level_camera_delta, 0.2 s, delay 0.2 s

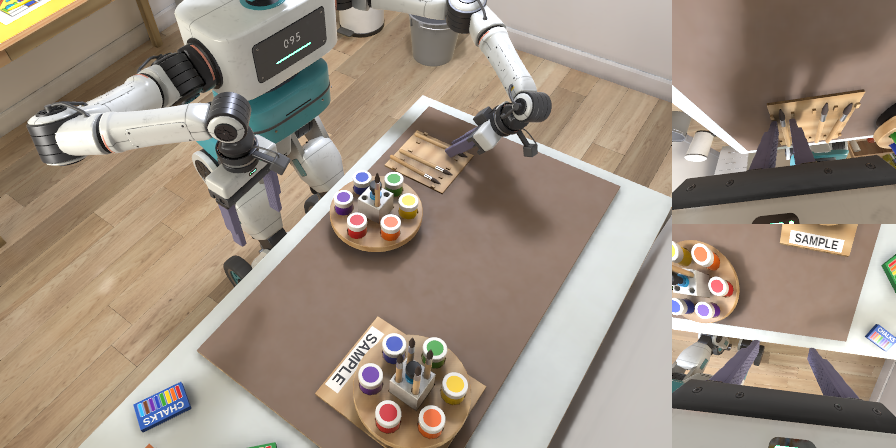R -201 828 660, 0 100 0, -61 0 -79, 90. L 232 996 1001, -48 79 38, -61 1 -79, 21. Base. Camera 1790, -5 79 61, 100 6 0

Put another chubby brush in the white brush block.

L499499500500500500479 B500500500
